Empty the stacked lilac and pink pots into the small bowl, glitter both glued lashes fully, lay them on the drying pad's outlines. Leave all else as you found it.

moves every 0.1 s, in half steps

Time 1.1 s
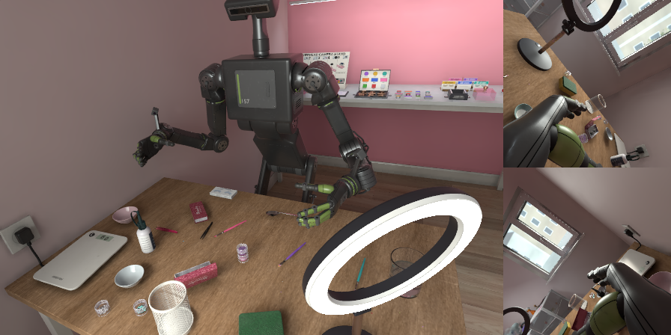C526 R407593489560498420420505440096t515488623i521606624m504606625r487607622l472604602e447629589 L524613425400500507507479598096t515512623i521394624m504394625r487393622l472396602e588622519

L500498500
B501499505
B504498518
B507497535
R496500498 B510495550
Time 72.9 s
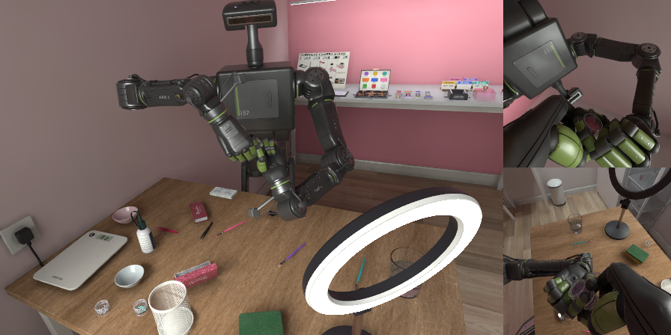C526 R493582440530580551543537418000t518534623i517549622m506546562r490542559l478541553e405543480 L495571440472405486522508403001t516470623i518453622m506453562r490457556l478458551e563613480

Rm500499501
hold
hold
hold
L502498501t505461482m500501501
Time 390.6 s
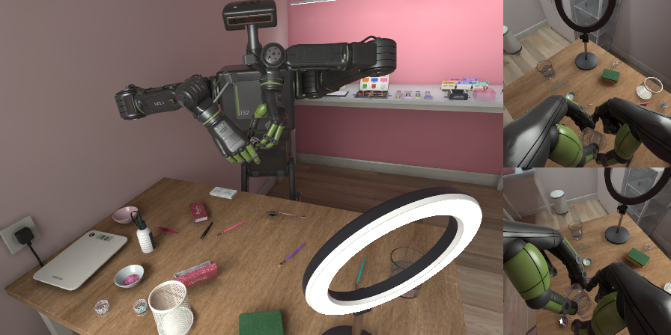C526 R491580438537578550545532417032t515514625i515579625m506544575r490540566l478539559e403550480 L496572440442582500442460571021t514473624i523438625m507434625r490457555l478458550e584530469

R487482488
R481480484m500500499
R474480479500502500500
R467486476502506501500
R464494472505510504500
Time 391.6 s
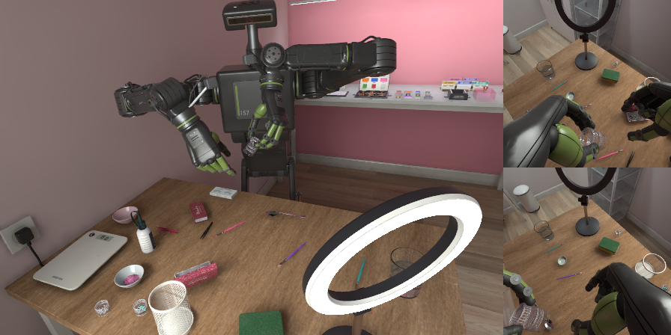C526 R477580424546575547518544412032t515514625i515579625m506544574r490540566l478539559e402548481 L496572440442582500442460571021t515473624i523438625m507434625r490457555l478458550e584530469

R474520474510532508500
R474518474508532507500 L489520485497508492500
R472520473508534507500 L475552462493520484500
R470520473510534508500 L466570452493526480500t502476492i498511497
R467520474510534508500 L466572452491526479500t502473490i498513496m499515493
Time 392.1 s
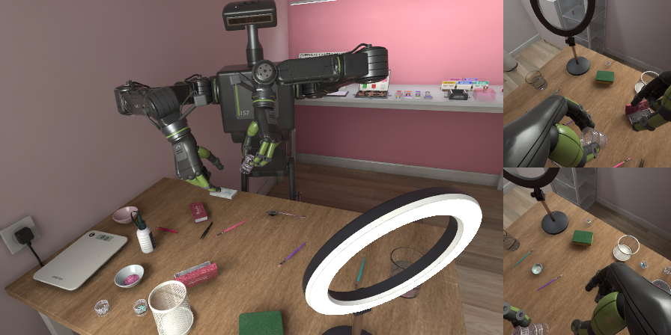C526 R469586415554575539487553416032t515514625i515579625m506544574r490540566l478539559e402547481 L491584432453588504449469581021t516472624i523437625m507434625r490457555l478458550e577534465

R469518476508532507500 L470572457489526478500t503469488i498515495m499517492
R468518478505532509500 L474570463490528477500t503467486i498516494m499518491
R467516480505534509500 L477568467490526477500m499518492
R465516479505534509500 L481566468489526478500
R465516479503534508500e506490496 L481564473491526479500
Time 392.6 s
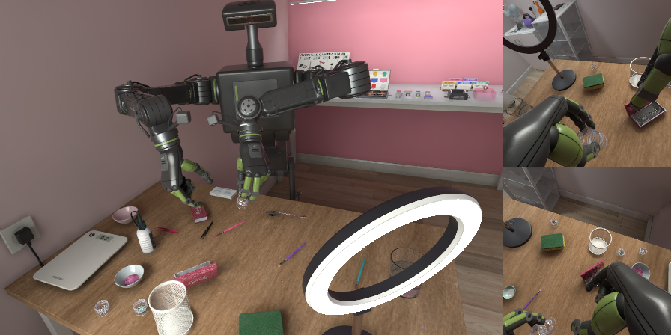C526 R459592408559577525458556428032t515514625i515579625m506544574r490540566l478539559e403547481 L485604421474596506467486593020t516472624i524438625m506434625r490457555l478458550e564541460

R465518479503534508500 L482564475492526477500
R463516480504534506500 L485560479490526477500
R462516482503534508500 L486558481489524478500
R460514482503534508500 L489556485490522481500t502469487i497514495
R462512482501532507500 L491558490493518484500t501477492i498510497m500514495
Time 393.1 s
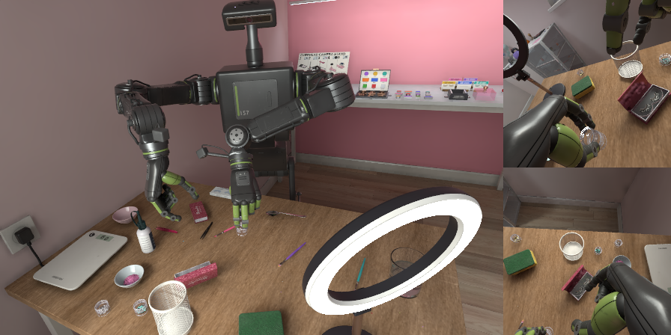C526 R448597402560580508434555448032t515514625i515579625m506544574r490540566l478539559e403546481 L481621415495600502488498599020t516472624i524438625m506434625r490457555l478458550e553549458

R459514483501534509500 L494558493494514489500t500478493m500513495
R458514485501534509500 L497560497496508494500
R471508491500524506500 L500540500499504497500
L501514503
L504500502
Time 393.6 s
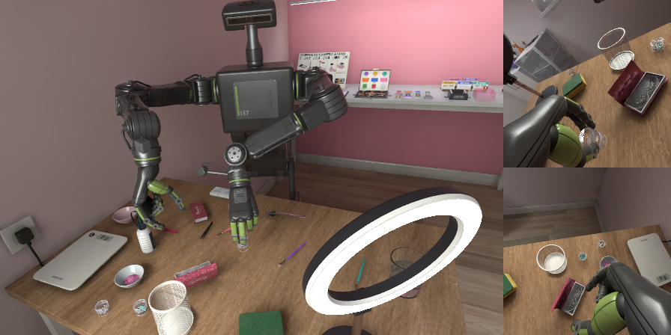C526 R441600398556582497423551463032t515514625i515579625m506544574r490540566l478539559e403546481 L481632414500600500493500600021t515472624i524438625m506434625r490457555l478458550e549555457

hold
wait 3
R506496502 L502496501
hold
R506496502
hold
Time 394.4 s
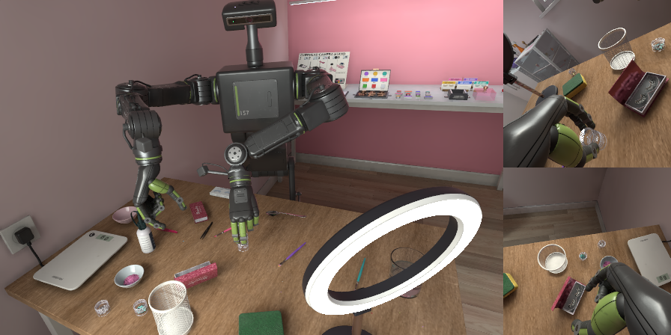C526 R441600398556583497423551463032t515514625i515579625m506544574r490540566l478539559e404546481 L481632414500600500493500600021t515472624i524438625m506434625r490457555l478458550e549555457

hold
L502498501
L502502501
L503508503
L503510503t503477492i498509497
L502508501
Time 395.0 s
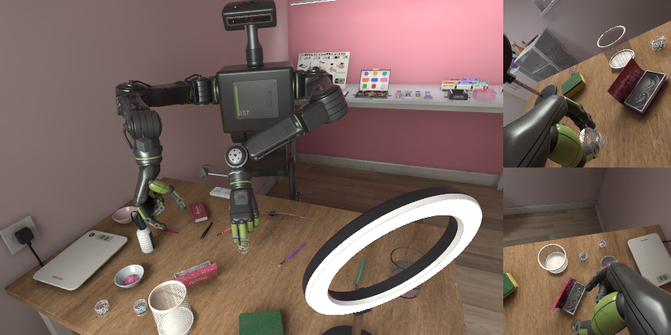C526 R441600398556583497423551463032t515514625i515579625m506544574r490540566l478539559e404546481 L481634414500600500493500600021t515472624i524438625m506434625r490457555l478458550e549556457

L502508501
L501510503498498499500
L501510503
L502508501
L504508502
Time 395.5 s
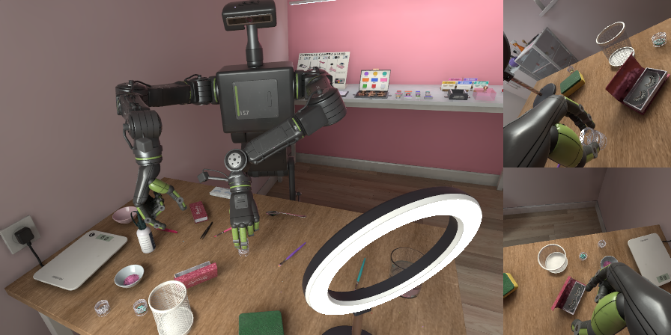C526 R441600398556583497423551463032t515514625i515579625m506544574r490540566l478539559e404546481 L481637414500600500492500600021t516472624i524438625m506434625r490457555l478458550e547558457

L503510503499500502500
L501510503
L502508501
L502508501
L502508501
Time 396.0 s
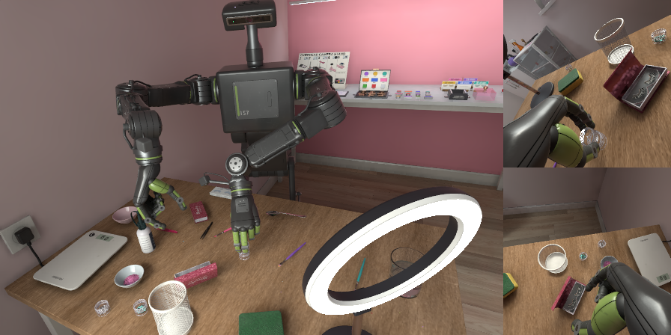C526 R441600398556583497423551463032t515514625i515579625m506544574r490540566l478539559e404546481 L481640414500600499492501600021t516472624i524438625m506434625r490457555l478458550e547560457

L501506503t501477492
L501506503
L501506503
L504506502
L504506502
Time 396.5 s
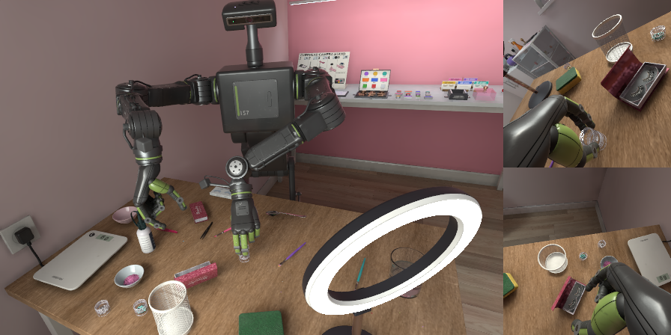C526 R441600398556583497423551463032t515514625i515579625m506544574r490540566l478539559e404546481 L481642414500600499492501600021t516472624i524438625m506434625r490457555l478458550e547562458

L502498501t501475491i498511496m500514494
Lt501472489i498513495m500516493
hold
L503498503
Li498511496
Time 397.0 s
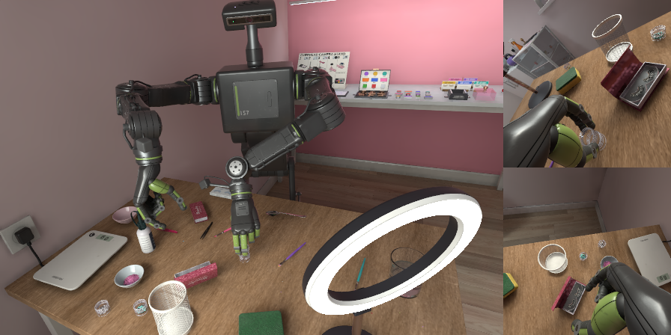C526 R441600398556583497423551463032t515514625i515579625m506544574r490540566l478539559e404546481 L481642414500600499492501600021t515472624i524438625m506434625r490457555l478458550e547562458

hold
Rt501502500i500498500 Lt503475491m499515494
Rt501512500i500488500 Lt501488497i499505499m500507498
Rt500512500 Lt500501500i500499500m500499500
Rt500509500 Lt500502500i500497500m500497500
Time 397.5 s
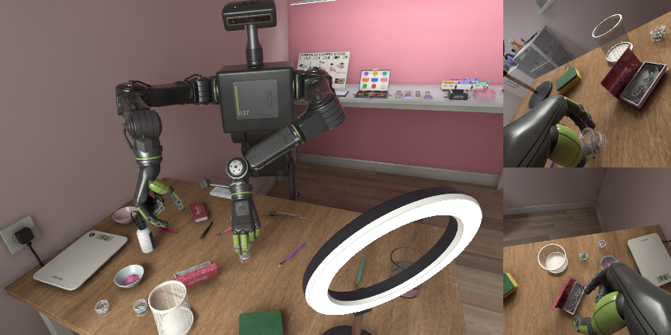C526 R441600398556583497423551463019t515522625i515570626m506543574r490540566l478539559e404546481 L481642414500600499492501600023t515473624i524437625m506433626r490457555l478458550e547562458

Rt501513497i502487497m500500499r500500499l501500499 Lt500504500i500496500m500496500
Rt500502499i500498499m500500501r500501500l501500501 Lt500511500i500487500m500489500r500501502l500500502
Rt501513496i502487496m500500499r500501498l501500499 Li500486500m500489499r500502506l500501503
Rt499498501i499502501m500500501r500500501l500500501 Lt500507500i500491500m500494499r500501504l501502506
Rt501509498i501492498m500500498r500500498l500500499 Lt501502500m500499500r500501507l501501503
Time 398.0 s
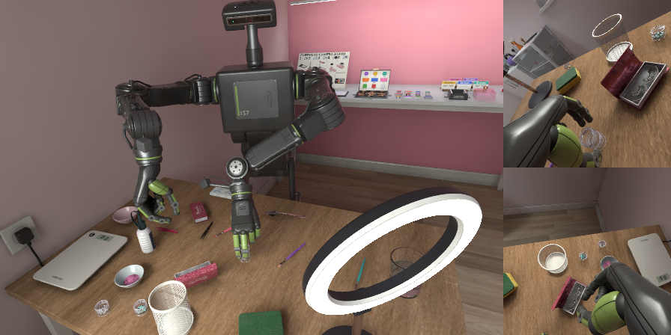C526 R441600398556583497423551463001t516535622i517558623m506543574r490541565l479539559e404546481 L481642414500600499492501600047t514484624i524423625m506421625r490459560l478459554e547562458

Rt499493502i498507502m500500501r500500501l500500501 Lt501500500l501502504
Lr500501505l501502503
Rm500500501 Lr500500502
Lr500500501l500500502
hold
hold
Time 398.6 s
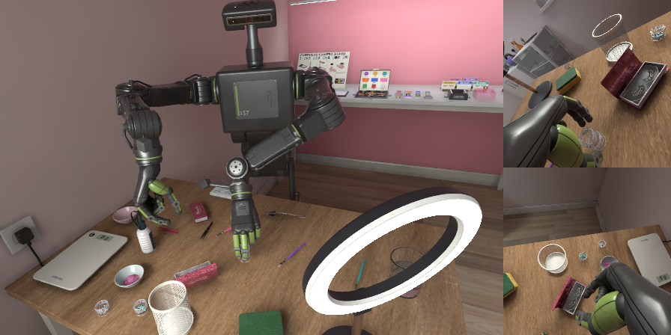C526 R441600398556583497423551463011t515528624i515564625m506543574r490541566l479539560e404546481 L481642414500600499492501600047t515484624i524423625m506422625r490460566l479462559e547562458

L502488501
L502478501
L504466502
L503456503
L503448503502498501500
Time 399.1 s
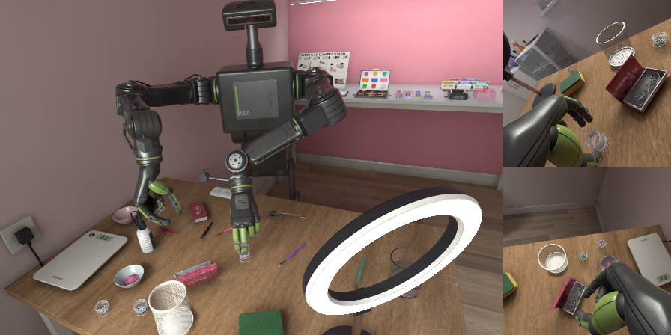C526 R441600398556583497423551463011t515528624i515564625m506543574r490541566l479539560e404546481 L481636414500600499492501600046t515484624i524423625m506422625r490460566l479461559e548557457

L506446502501496503500
L509448504502490505500
L513456510504486510500
L517464511505480513500
L521476513507476516500
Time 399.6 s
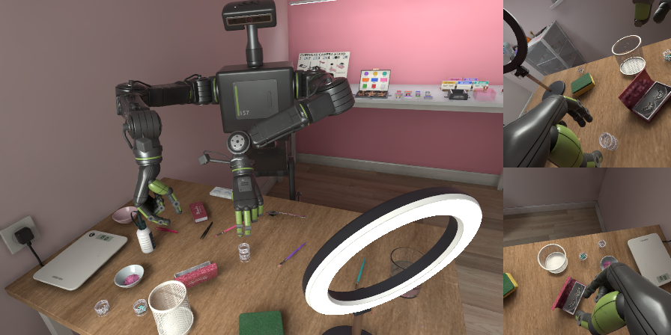C526 R441600398556583497423551463011t515528624i515564625m506543574r490541566l479539560e404546481 L483624416493600502481497598046t515484624i524423625m506422625r490460566l479461559e553551457

L523480514506474517500
L524482514508472518500
R502508501500498506500 L524480516508470518500
R502522501501496513500 L526480517508470518500
R504530502501496518500 L526480517507472516500
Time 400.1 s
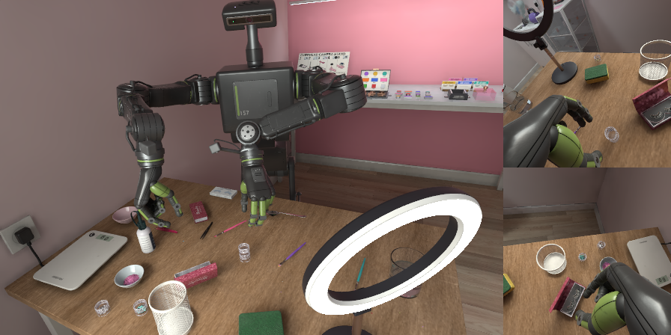C526 R441602398553585498421548462011t515528624i515564625m506543574r490541566l479539560e405546480 L488618420475597504457485589046t515484624i524423625m506422625r490460566l479461559e562550458

R504532500501496520500 L526482517507472516500
R503530499501496520500 L525482519508470516500
R502530501501496520500 L526482521508470516500
R502528501500496522500 L526480521507470516500
R504528502500496522500 L527480519507470514500
